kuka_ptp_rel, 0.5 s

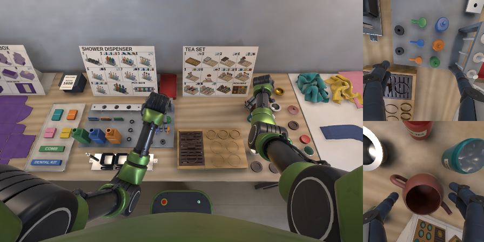R joints 17 34 47 -31 -52 -128, 672 -446 845, 0 0 -100, -55 83 0, 102, tips 0 -60 146, 12 59 147, -12 58 147. L joints -20 3 108 -14 -74 -160, 523 89 942, 0 0 -100, 100 2 0, 126, tips 0 75 145, 12 -74 146, -12 -74 146. Torso joints 707. Base. Head 0 62. Camera 99 -1 1694, 47 0 -88, 0 -100 0

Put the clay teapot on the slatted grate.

R: PTP_REL {A1 0.03, A2 0.07, A3 -0.67, A4 -0.24, A5 0.52, A6 0.37}
R: GRIP(96.5)
R: SET_thumb({thumb_x 0.0, thumb_y 4.3, thumb_z 0.1})
R: SET_index({index_x 0.0, index_y -5.4, index_z 0.1})
R: SET_middle({middle_x 0.0, middle_y -4.4, middle_z 0.1})
